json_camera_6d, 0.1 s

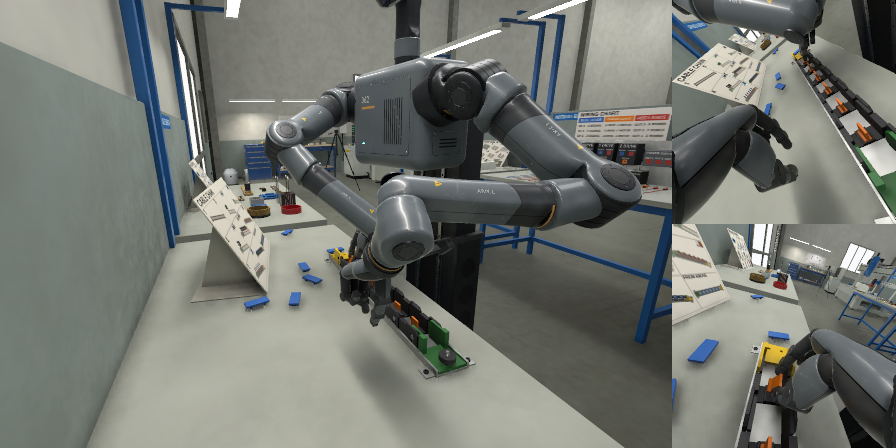R 56 99 998, -36 86 35, -6 -39 92, 8, tips 17 29 124, 25 62 125, 6 45 68, -13 41 61. L 59 163 609, 0 95 30, 49 26 -83, 12, tips 17 -26 123, 25 -66 125, 6 -44 75, -13 -40 67. Base. Camera 410, -3 -96 -27
{"right": {"position": [0.056, 0.099, 0.998], "rotation": [-0.929, -0.313, -0.197, -0.062, -0.394, 0.917], "gripper": 0.008, "thumb": [0.017, 0.029, 0.124], "index": [0.025, 0.062, 0.125], "middle": [0.006, 0.045, 0.068], "ring": [-0.013, 0.041, 0.061]}, "left": {"position": [0.059, 0.163, 0.609], "rotation": [0.873, -0.152, 0.464, 0.488, 0.264, -0.832], "gripper": 0.012, "thumb": [0.017, -0.026, 0.123], "index": [0.025, -0.066, 0.125], "middle": [0.006, -0.044, 0.075], "ring": [-0.013, -0.040, 0.067]}, "base": [0.000, 0.000, 0.000]}

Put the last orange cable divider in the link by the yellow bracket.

{"right": {"position": [0.059, 0.100, 0.996], "rotation": [-0.937, -0.290, -0.197, -0.065, -0.408, 0.911], "gripper": 0.000, "thumb": [0.018, 0.034, 0.123], "index": [0.024, 0.056, 0.123], "middle": [0.006, 0.044, 0.068], "ring": [-0.013, 0.041, 0.061]}, "left": {"position": [0.059, 0.163, 0.609], "rotation": [0.873, -0.151, 0.464, 0.488, 0.264, -0.832], "gripper": 0.012, "thumb": [0.017, -0.026, 0.123], "index": [0.025, -0.066, 0.125], "middle": [0.006, -0.043, 0.075], "ring": [-0.013, -0.040, 0.066]}, "base": [0.000, 0.000, 0.000]}
